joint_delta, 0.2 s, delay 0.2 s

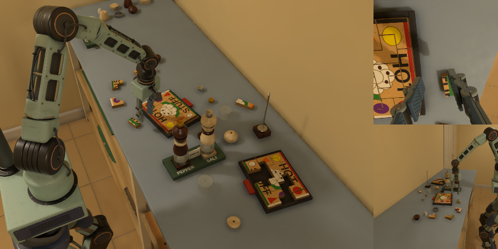R joints -52 33 -30 109 32 47 68, 425 247 79, -6 10 -99, -91 -41 1, 42. Torso joints 387. Base. Camera 97 -806 1135, 30 63 -72, 90 -43 0

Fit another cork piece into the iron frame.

R453474499550512461561500 B500500500
